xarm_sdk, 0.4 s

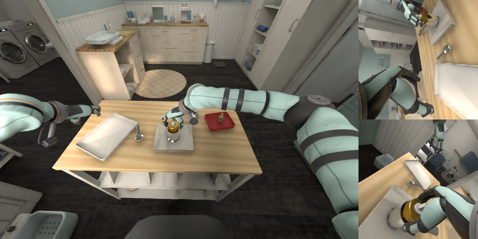R 510 20 926, 1 -2 -100, 26 96 -2, 55, tips 13 5 104, 17 73 105, 4 73 105. L 491 361 1003, 43 38 -82, -66 75 1, 59, tips 13 -4 104, 18 -75 106, 3 -75 105. Camera 153 0 1352, 68 -1 -73, -1 -100 0
right.set_servo_cartesian([509.7, 19.5, 925.8, -179.1, 0.7, 164.8])
right.set_gripper_position(584)
right.move_thumb(13.1, 5.4, 104.4)
right.move_index(17.3, 73.5, 105.3)
right.move_middle(3.7, 73.2, 105.0)
left.set_servo_cartesian([490.9, 360.7, 1003.0, 179.6, 34.8, -139.0])
left.set_gripper_position(623)
left.move_thumb(12.6, -3.6, 104.4)
left.move_index(17.9, -75.3, 105.6)
left.move_middle(3.1, -75.2, 105.1)

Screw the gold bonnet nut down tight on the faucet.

right.set_servo_cartesian([509.9, 21.3, 926.0, -180.1, 0.0, 213.2])
right.set_gripper_position(460)
right.move_thumb(13.1, 11.4, 104.4)
right.move_index(17.3, 67.5, 105.3)
right.move_middle(3.7, 68.2, 105.0)
left.set_servo_cartesian([491.3, 360.7, 1002.8, 179.5, 34.8, -139.1])
left.set_gripper_position(628)
left.move_thumb(12.7, -4.1, 104.4)
left.move_index(17.9, -75.5, 105.6)
left.move_middle(3.2, -75.4, 105.1)
